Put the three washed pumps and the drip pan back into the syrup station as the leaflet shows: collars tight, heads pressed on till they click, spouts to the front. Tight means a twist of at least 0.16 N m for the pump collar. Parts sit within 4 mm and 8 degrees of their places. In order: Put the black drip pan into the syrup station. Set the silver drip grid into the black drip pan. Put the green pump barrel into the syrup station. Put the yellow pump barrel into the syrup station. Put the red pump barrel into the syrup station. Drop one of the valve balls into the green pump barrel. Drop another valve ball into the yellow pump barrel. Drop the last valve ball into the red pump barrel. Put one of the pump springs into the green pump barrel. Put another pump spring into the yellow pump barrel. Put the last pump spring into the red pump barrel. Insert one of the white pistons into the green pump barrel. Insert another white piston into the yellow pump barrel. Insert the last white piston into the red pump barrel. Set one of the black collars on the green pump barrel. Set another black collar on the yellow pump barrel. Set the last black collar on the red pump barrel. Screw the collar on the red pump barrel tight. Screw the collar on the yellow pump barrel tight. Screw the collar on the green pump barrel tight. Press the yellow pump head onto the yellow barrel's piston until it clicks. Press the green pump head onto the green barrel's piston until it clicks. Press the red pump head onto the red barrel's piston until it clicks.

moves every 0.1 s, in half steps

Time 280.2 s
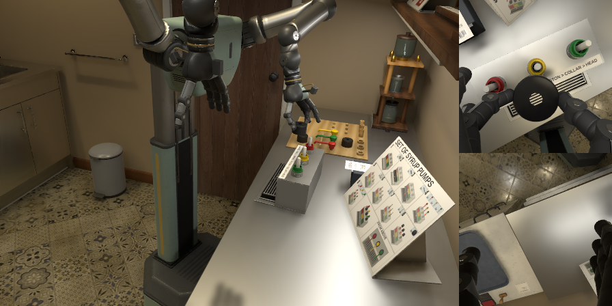C526 R483580455500600501558500581126t500425645i523574647m500574647r477574647e428501507 L566626562522594473421501438046t500533645i523422645m500470646r477422645e591533639

L452504412498524502500
L465520418498522502500
L480528430498520500500
L493532450498516500500
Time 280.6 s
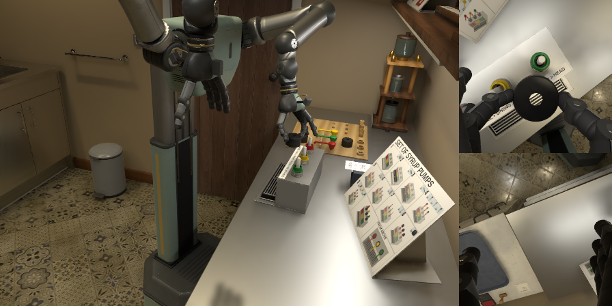C526 R483580454500600501558499581126t500425645i523574647m500574647r477574647e428501507 L559631544516594470412500452046t500533645i523422645m500470646r477422645e587537623

L502528473498510500500e502532482
L503516492e503522492
Le502510498
hold
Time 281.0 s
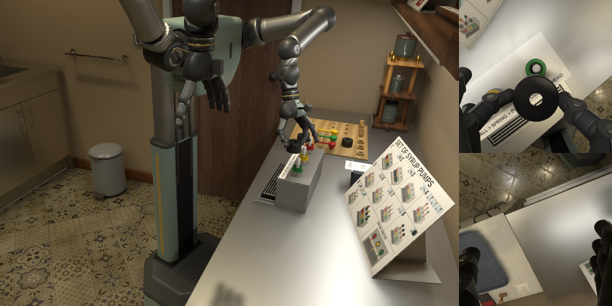C526 R484580455500600501558499581126t500425645i523574647m500574647r477574647e428501507 L560635542515594469411500454046t500533645i523422645m500470646r477422645e587541621

hold
hold
hold
hold
L501498506
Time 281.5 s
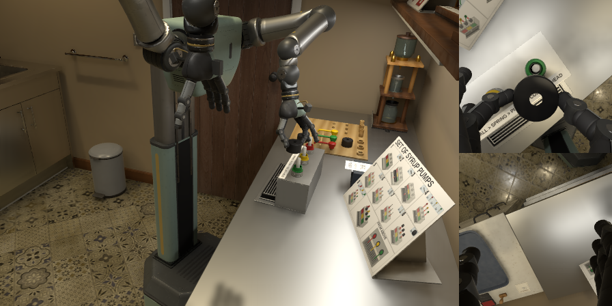C526 R483580455500600501558499581126t500425645i523574647m500574647r477574647e428501507 L560635542515594469411500454046t500533645i523422645m500470646r477422645e587541621

L501498506
hold
hold
L503500496
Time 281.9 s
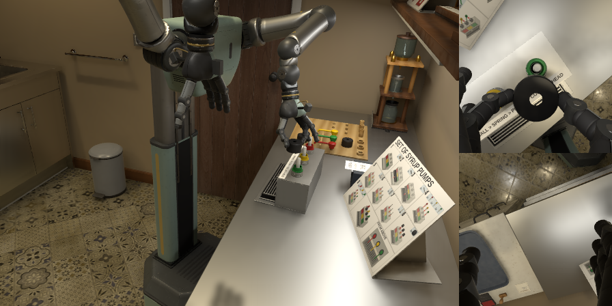C526 R483580455500600501558499581126t500425645i523574647m500574647r477574647e428501507 L560634542515594469411500454046t500533645i523422645m500470646r477422645e587541621

L508500487
L513502476500502500500
L516502470
L515502474
